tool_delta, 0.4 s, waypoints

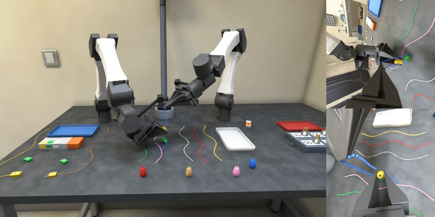R 0 321 663, 65 69 31, 36 9 -93, 19. L 11 230 688, -77 53 -34, 53 84 10, 0. Camera 378, 0 33 94, 100 1 0

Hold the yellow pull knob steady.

R504499506500500500497 L499494496
